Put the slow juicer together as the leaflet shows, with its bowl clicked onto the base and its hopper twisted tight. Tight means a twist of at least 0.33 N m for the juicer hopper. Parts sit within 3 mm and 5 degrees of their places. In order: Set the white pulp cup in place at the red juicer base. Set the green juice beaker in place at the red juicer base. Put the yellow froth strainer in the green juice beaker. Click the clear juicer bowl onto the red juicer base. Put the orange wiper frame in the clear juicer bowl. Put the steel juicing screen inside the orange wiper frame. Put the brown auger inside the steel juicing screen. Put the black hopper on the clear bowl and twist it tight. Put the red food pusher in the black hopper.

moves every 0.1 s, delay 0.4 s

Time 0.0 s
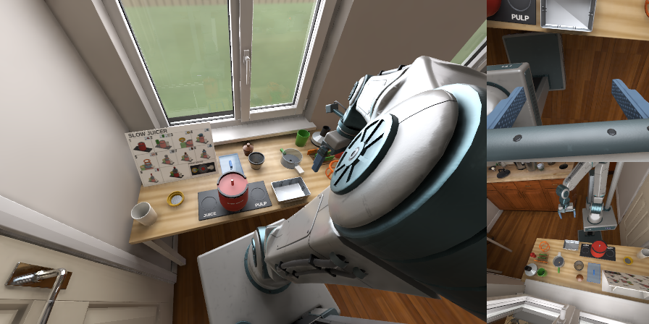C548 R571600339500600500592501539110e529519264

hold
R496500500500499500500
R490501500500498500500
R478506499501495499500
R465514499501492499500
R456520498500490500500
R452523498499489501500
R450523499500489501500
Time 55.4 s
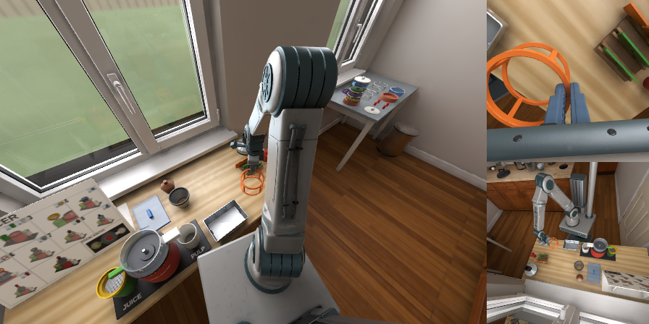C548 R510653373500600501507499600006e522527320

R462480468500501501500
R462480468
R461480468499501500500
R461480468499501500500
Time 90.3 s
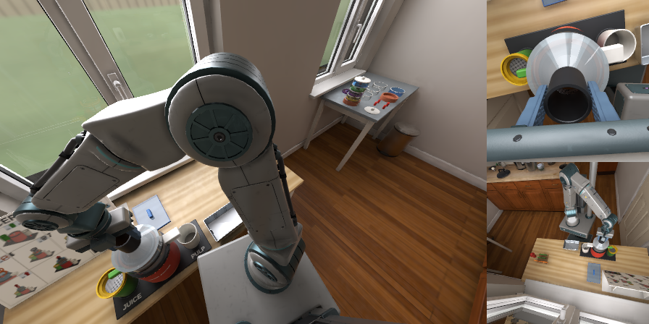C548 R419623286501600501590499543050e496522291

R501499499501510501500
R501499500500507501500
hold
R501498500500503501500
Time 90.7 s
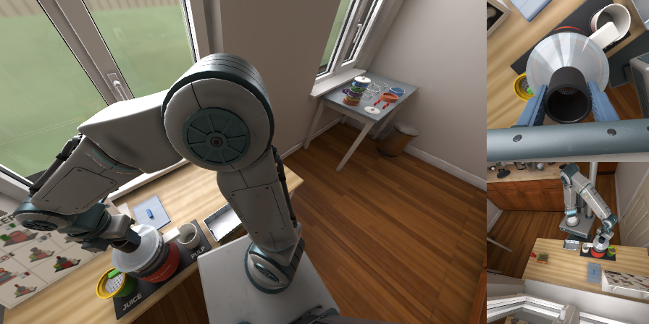C548 R419624286501600501600499506050e496522290

hold
hold
hold
hold
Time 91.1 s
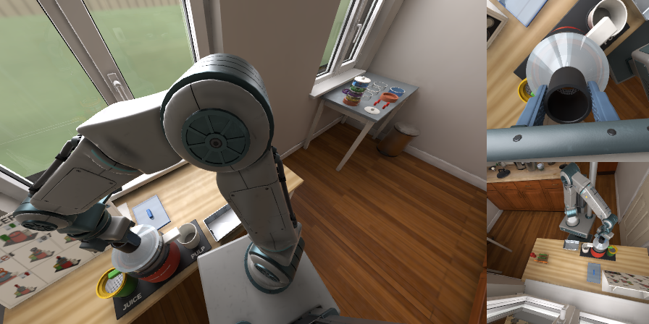C548 R419624286501600501600499497050e496522290

hold
R501499499501503501519
hold
R501499500500501501500
hold
R500493500
R500482500
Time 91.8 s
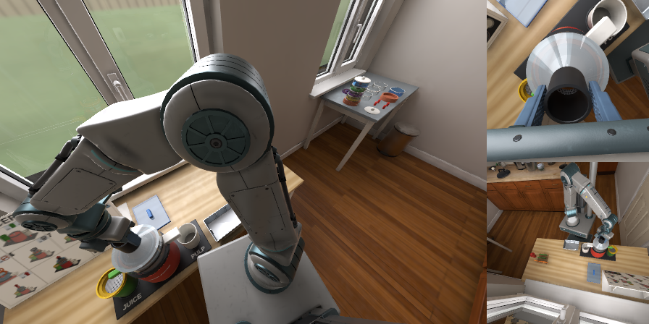C548 R419624286501600501600499495067e495522290

R501475500499500500500
R502476502
R504481509
R510488520
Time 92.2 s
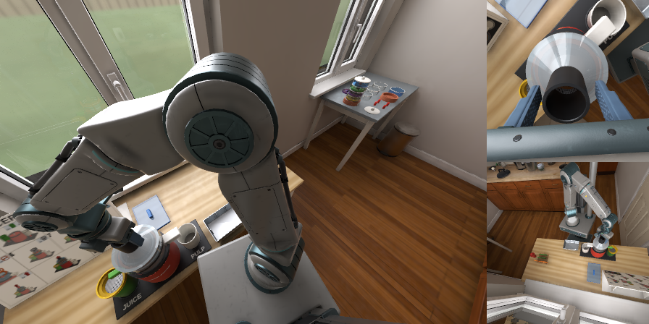C548 R419623286500600501600500495069e497521289

R518494532
R526499542
R530504546500500500497
R532508546
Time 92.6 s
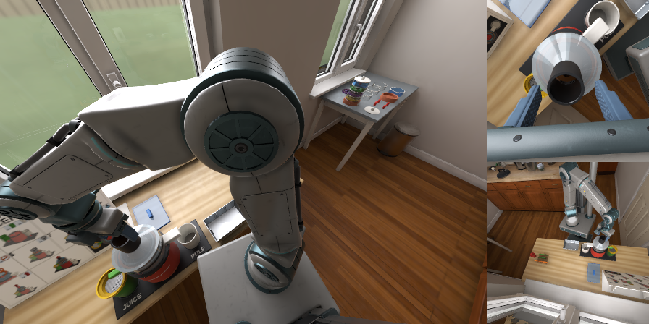C548 R420613287500600500600500495069e501520287

R533511544
R534514542
R535515541
R536516541
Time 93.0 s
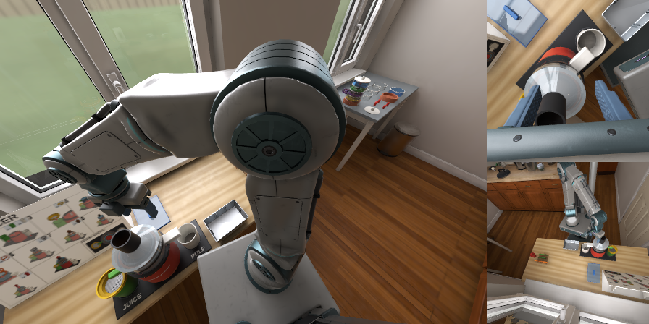C548 R430612304500600500600500495066e509518285

R536517541501499499497
R535517540
R535517540
R536517541
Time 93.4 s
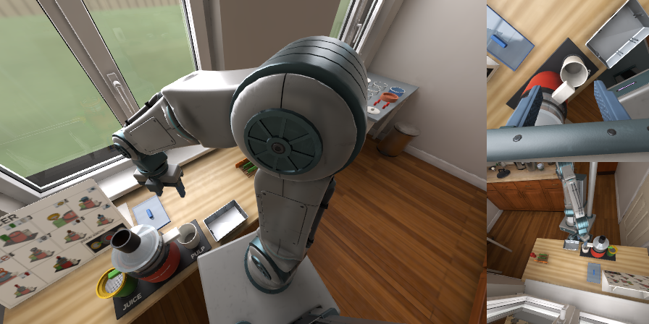C548 R444618322500600500600500495066e513518285

R536517540
R535517540
R535517540500500500497
R535517541
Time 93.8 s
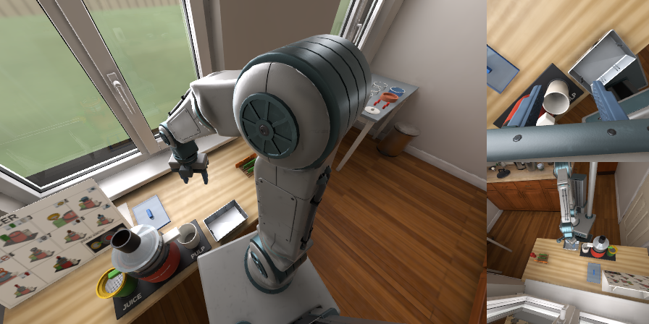C548 R460625340500600500600500496063e513518289

R536517540
R535517540e504508532
R535517540
R536518540
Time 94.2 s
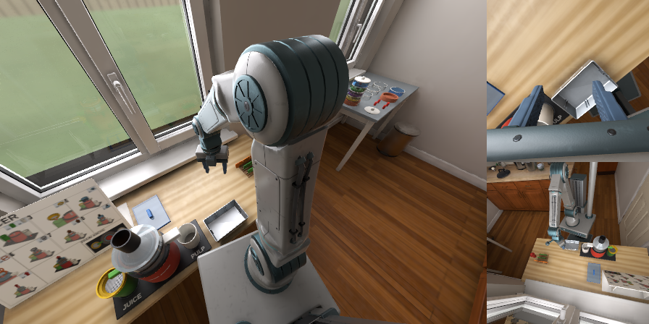C548 R475633357500600500600500496060e512520298

R536518539
R535517539
R535517540501499499497
R536518540
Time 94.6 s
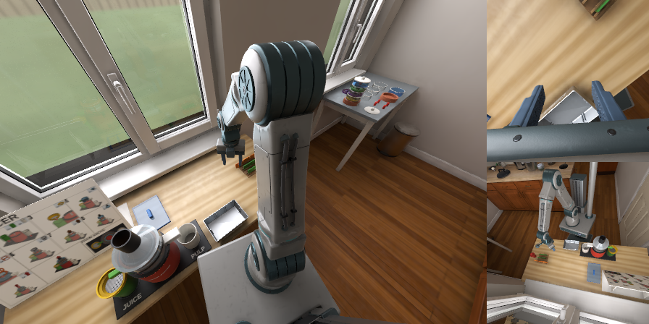C548 R490640375500600499600500496060e513524312

R535518539
R535518539
R535517539
R536517540
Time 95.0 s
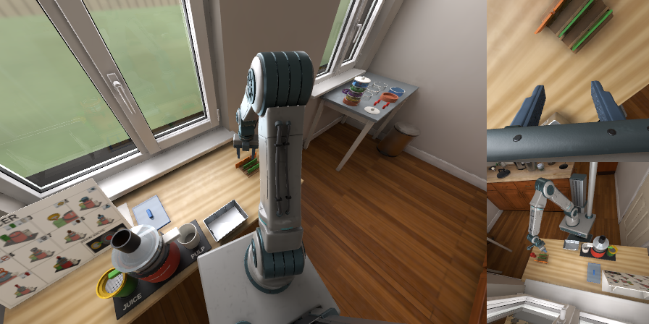C548 R505648392500600500600500496057e516531327

R534516537500500500497
R529515532500500500497
R522512525
R516508518
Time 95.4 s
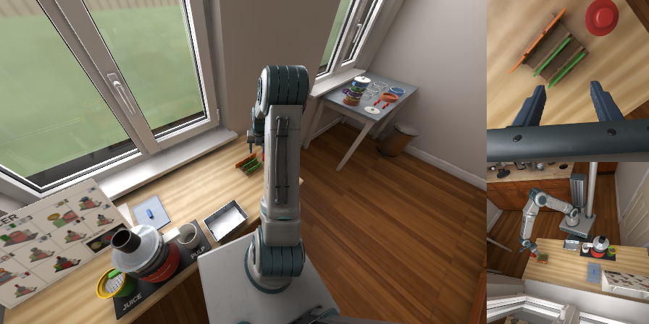C548 R521656409500600500600500497057e522541341

R509504510
R503501504
hold
hold
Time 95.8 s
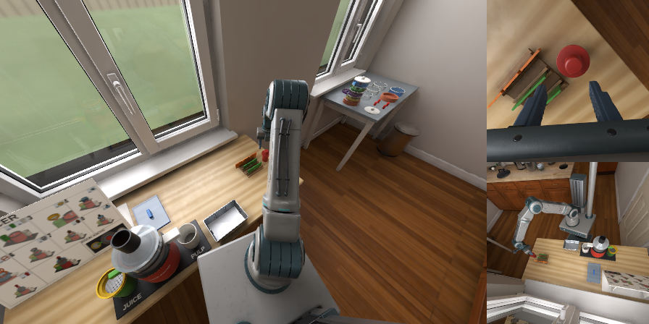C548 R533663423500600499600500497054e528552352

hold
R499509501
R499518502
R499522502
R499521501
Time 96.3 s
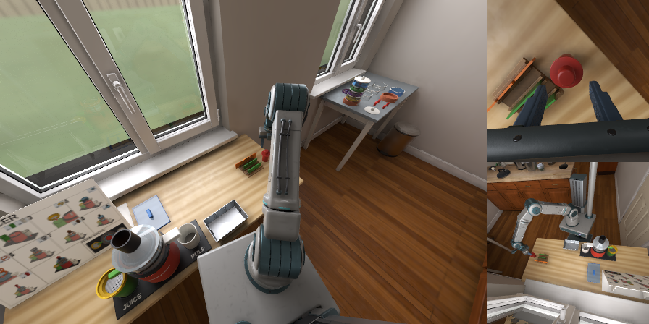C548 R536664426500600500600500497054e530554354

R499517500
R500513500
R500507500
hold
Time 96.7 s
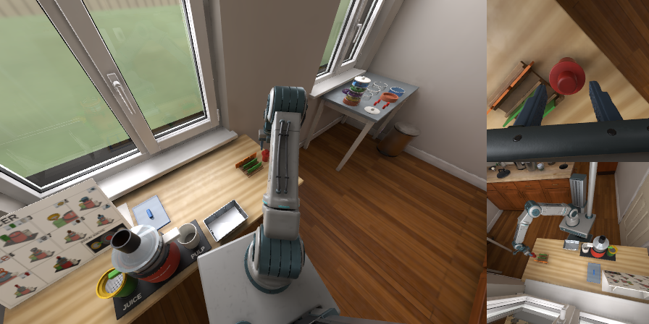C548 R535670426500600500600500497054e530558356

hold
R500500500500500500460
R500500500500500500460
R500500500500500500460
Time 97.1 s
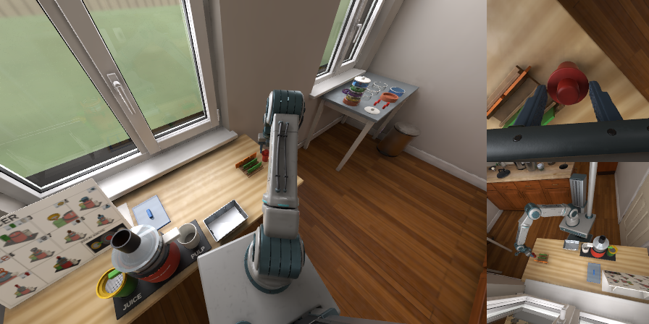C548 R535676426500600500600500497054e530561359

R500500500500500500490
R500500500500500500490
R500500500500500500490
hold
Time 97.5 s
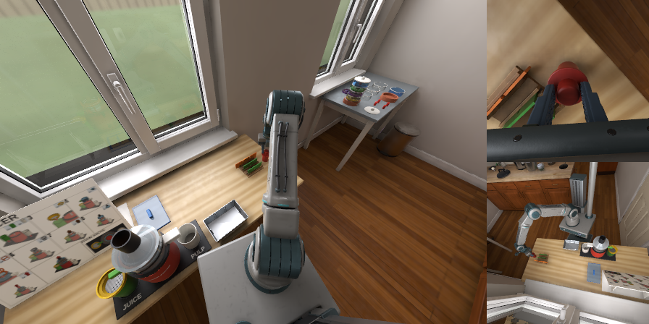C548 R535676426500600500600500497026e530561359

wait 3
R500488499
R499474497
R494462489500499500500
R489457480
R483458472500498500500
R478462467
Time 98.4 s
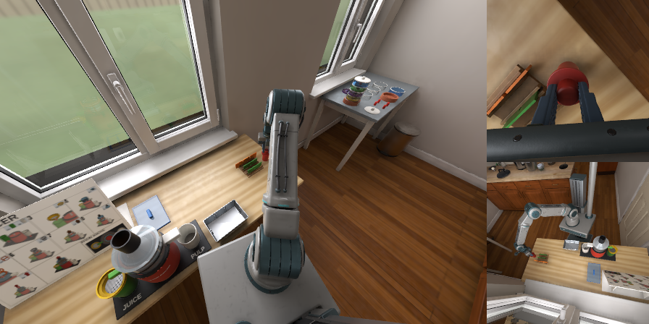C548 R535672426500600500600500497026e530560358

R473467465
R471470464499499500500
R469473462499498500500
R469475462
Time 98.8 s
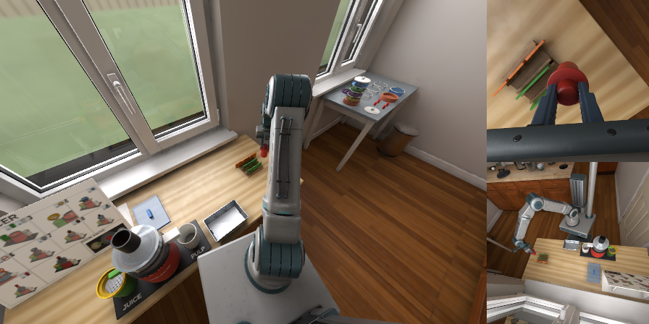C548 R529655417500600501600500499026e527546347

R468476462500499500500
R467477462500498500500
R467477462
R467478462499499501500
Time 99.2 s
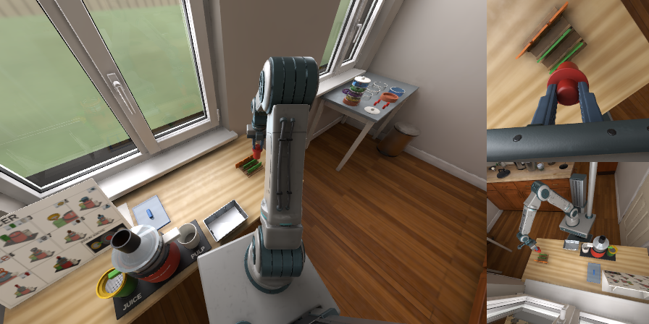C548 R517642401500600500600500501026e521533331

R467478462499499501500
R467477461500498500500
R467477461
R467478461499499500500
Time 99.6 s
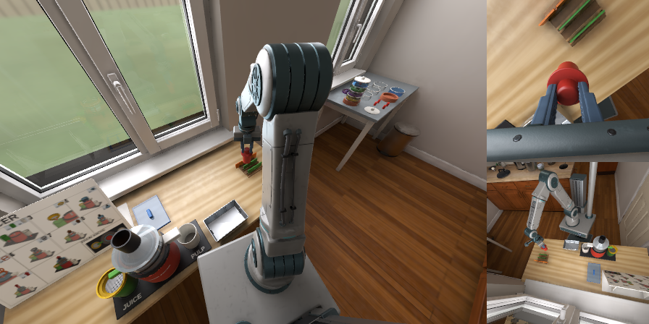C548 R503632384500600501600500503026e517524315

R467478462499499500500
R467478462499498500500
R468478461
R468479461500499501500
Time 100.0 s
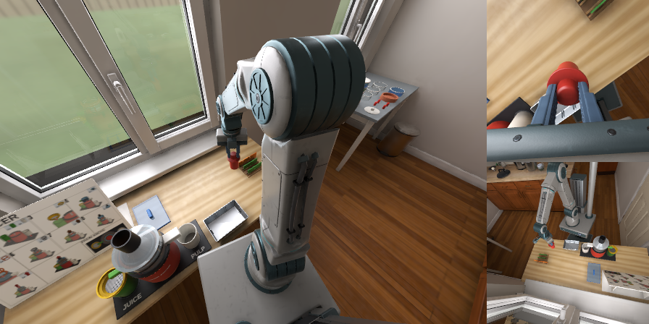C548 R489622368500600501600500505026e517519298

R467479461500499501500
R466479461499498500500
R466480461499498500500
R466481461
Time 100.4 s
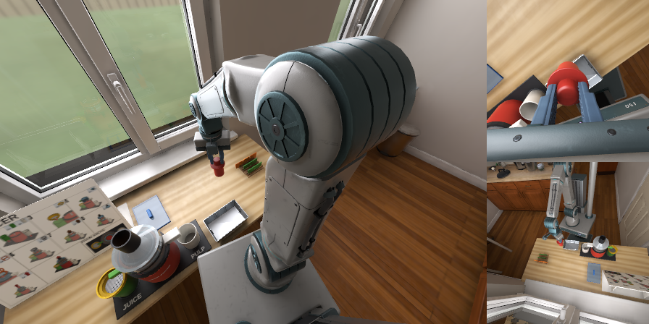C548 R474613351501600500600499507026e518518285

R467481460500499501500
R466482461
R466483461500498500500
R466485460499498500500
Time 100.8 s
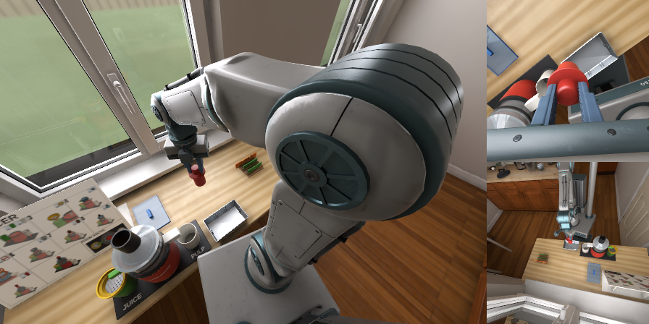C548 R460604334501600500600499509026e520517276

R465487459
R465489459500499501500
R465492459500498501500
R465495459
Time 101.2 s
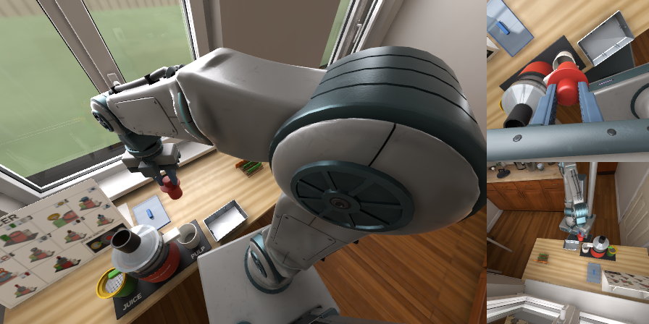C548 R445596316501600501599499511026e520518274

R468500464499499500500
R473503469499499500500
R481504478
R488504486
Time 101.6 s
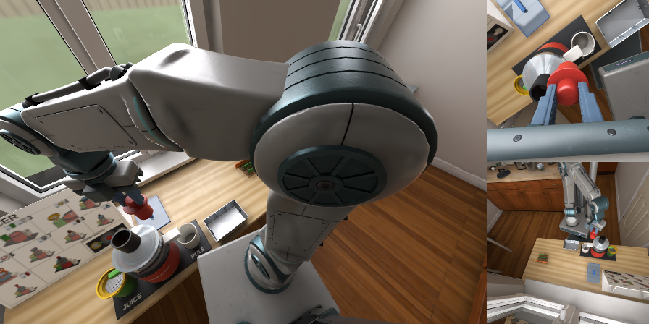C548 R430592298500600501599500513026e516518278

R495502494
hold
hold
hold
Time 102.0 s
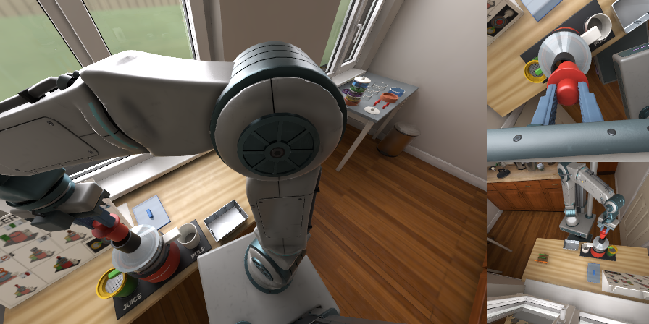C548 R420593286500600500599500514026e507519285

R500506501
R499512501
R499516501
R500517500
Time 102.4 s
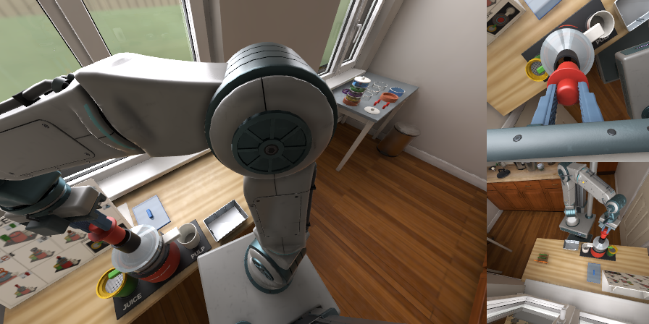C548 R419594286500600500599500514026e506519286

R500516500501500501500
R500516500
R500516500500500500500e496502508
R500516501
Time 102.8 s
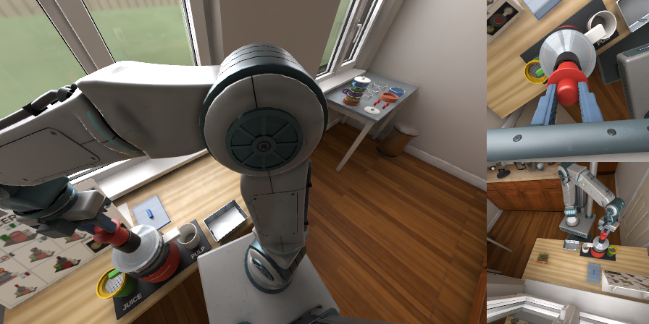C548 R419599286500600500599500514026e505519287

R500515501
R500514499
R501512499
R500510500
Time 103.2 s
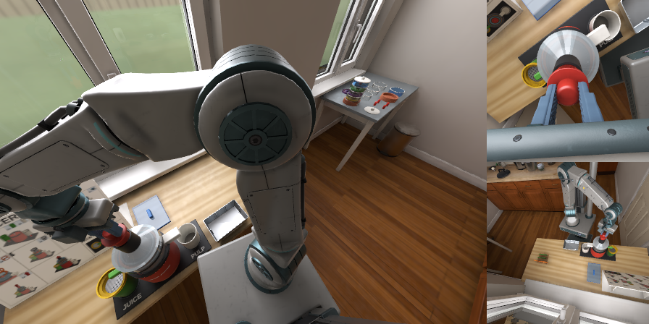C548 R419606286500600501599500514026e503520289

hold
hold
R500500500
hold
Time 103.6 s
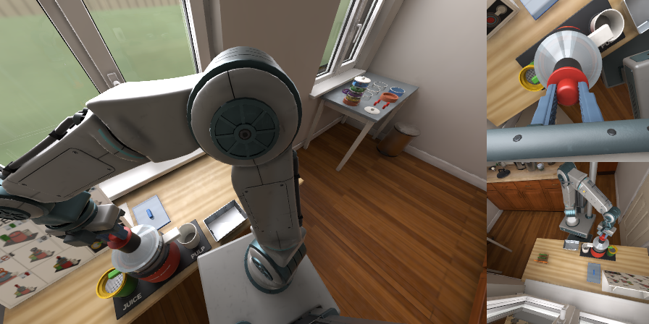C548 R419612286500600501599500514026e501520291

hold
hold
R500500500500500500518
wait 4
R500493500
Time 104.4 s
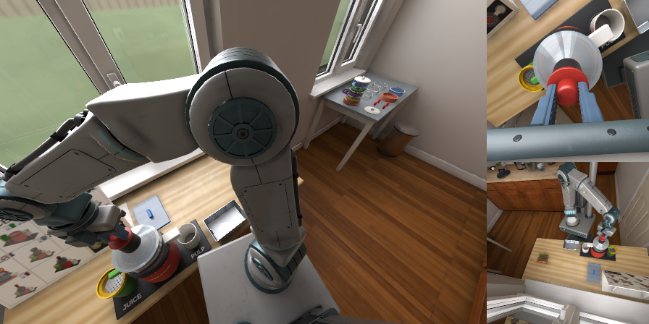C548 R419613286500600501599500514028e500521291

R500485500500500500530
R502476499
R502470497500500500536
R504470492
R505476487500500500509
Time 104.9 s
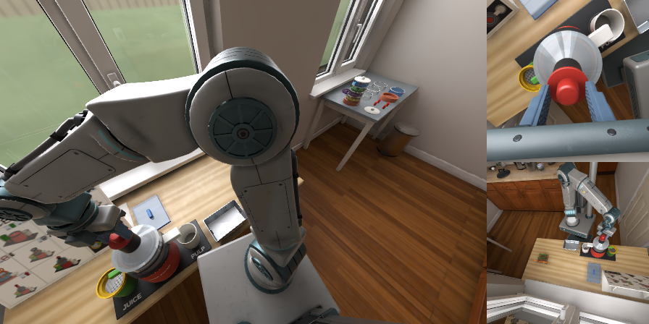C548 R419612286500600501599500514044e501521291

R505484488
R504490491
R503495495
hold
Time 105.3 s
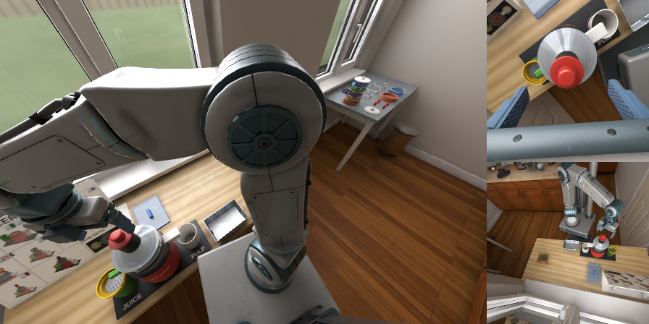C548 R420600284500600501599500514101e505519287

hold
hold
hold
hold
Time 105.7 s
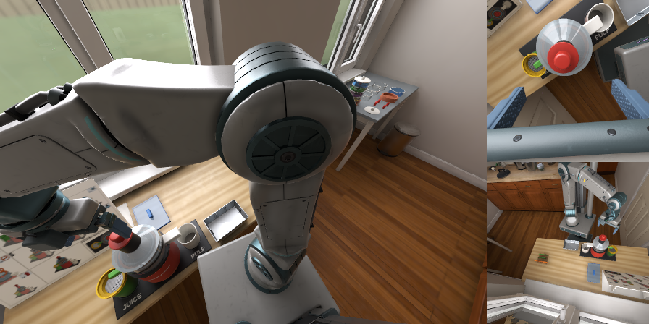C548 R421595280500600501599500514110e508519284

hold
hold
hold
hold
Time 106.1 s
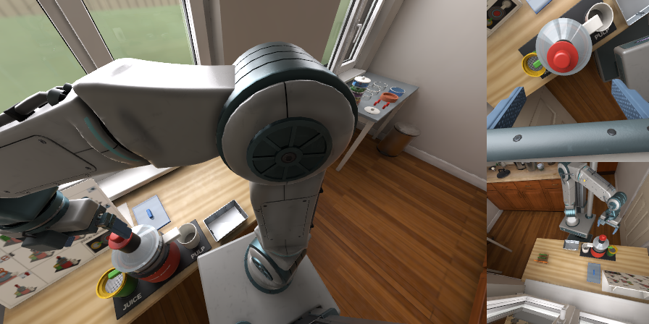C548 R422595280500600501599500514110e508519284

hold
hold
hold
hold
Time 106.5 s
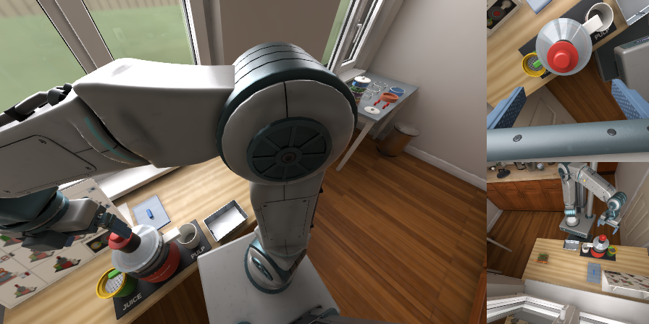C548 R422595280500600501599500514110e508519284

done
